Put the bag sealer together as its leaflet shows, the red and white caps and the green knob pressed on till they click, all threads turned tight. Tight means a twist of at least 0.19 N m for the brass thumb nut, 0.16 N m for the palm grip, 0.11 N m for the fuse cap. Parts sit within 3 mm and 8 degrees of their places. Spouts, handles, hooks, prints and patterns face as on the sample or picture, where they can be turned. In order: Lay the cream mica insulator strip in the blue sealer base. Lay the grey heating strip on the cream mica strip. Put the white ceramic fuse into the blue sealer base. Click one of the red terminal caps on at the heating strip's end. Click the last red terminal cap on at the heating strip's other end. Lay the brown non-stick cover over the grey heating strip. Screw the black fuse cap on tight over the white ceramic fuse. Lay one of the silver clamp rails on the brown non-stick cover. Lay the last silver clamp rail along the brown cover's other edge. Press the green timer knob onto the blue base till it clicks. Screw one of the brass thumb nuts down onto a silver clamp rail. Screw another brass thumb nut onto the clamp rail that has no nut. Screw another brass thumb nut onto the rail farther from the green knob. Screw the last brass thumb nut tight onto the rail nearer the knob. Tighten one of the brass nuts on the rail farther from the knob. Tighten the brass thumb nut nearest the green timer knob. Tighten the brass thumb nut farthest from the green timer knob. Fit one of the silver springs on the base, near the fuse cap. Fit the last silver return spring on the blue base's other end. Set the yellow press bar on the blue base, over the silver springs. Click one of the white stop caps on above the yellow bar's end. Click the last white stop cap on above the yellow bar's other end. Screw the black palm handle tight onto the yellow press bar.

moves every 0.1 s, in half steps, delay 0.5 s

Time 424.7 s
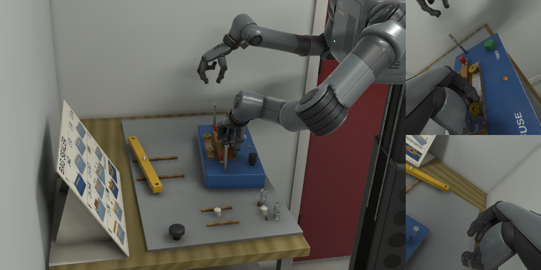C526 R514659693499600500400499498027t517525623i525568624m506569624r487540566e624632718 L530689618499600499539500408021t517472624i525435625m506434625r487460567e570613517

L501500498500534500500t504465484i499518493m500515492
L501500498500536500500t503470487i499518494m500513494r500500497
L502500501500534500500t503469487i498520493m500513494r500500497
L502500501498534499500t504466484i498523491m500514493r500500497
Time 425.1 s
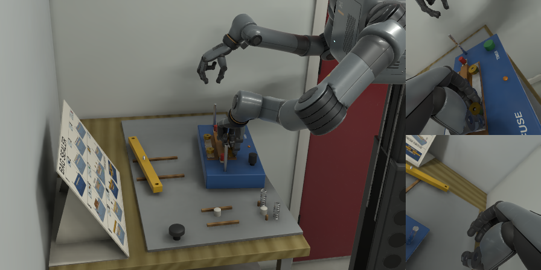C526 R514659693499600500400499498027t517525623i525568624m506569624r487540566e624632718 L529689618500600500538500407019t517473624i525436625m506437625r487460567e569612517

L503500499498536499500t504462481i498525490m500515492r500500497
L503500499498536499500t504461480i498526489m500516492r500500497
L503500499500536500500t503461480i498527489m500515492
L504500500500536500500r500499498
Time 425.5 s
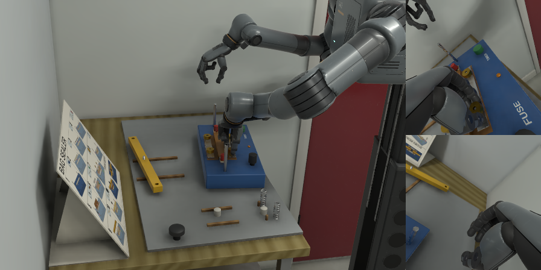C526 R514659693499600500400499498027t517525623i525568624m506569624r487540566e624632718 L529689618499600500514500401014t518468623i525436625m506440624r487460564e561602519

L504500500500536500500
L504500500498538499500t499462480r500499498
L506500501498538499500e491508525
L507500499499536502500
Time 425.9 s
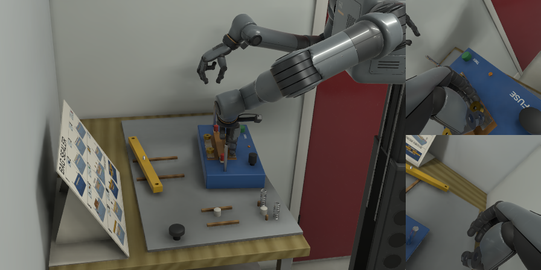C526 R514659693499600500400499498027t517525623i525568624m506569624r487540566e624632718 L529689618499600500489500401013t520468623i525435625m506441623r487460560e554594525

L507500499499528502500t495463480i498528488m500512493r500498499
L507500499498518499500
L508500497498514499500
L508498497500516500500
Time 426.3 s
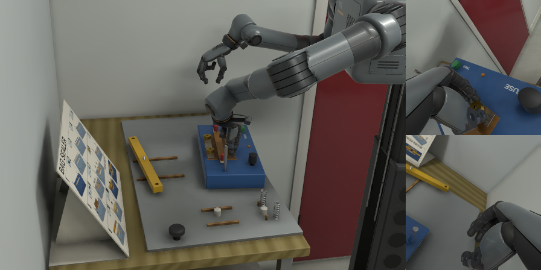C526 R514659693499600500400499498027t517525623i525568624m506569624r487540566e624632718 L528689618499600500460500408011t524466623i525435625m506443623r487459557e552597530

L503498499500500500500t493463480
hold
hold
hold
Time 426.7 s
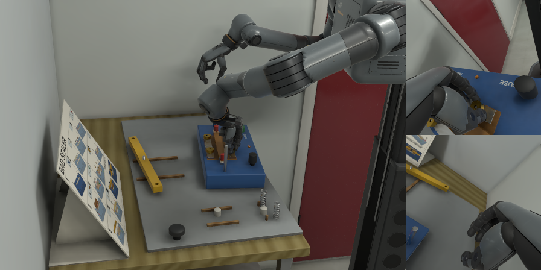C526 R514659693499600500400499498027t517525623i525568624m506569624r487540566e624632718 L528690618499600500446500416010t524466623i525435625m506443623r486457556e552598533

Lt493463480
Lt496466483i498525490m500511494
L504492500499500502500t496484495i499512497m500505498
L509486500t500501500i500499500m500501500
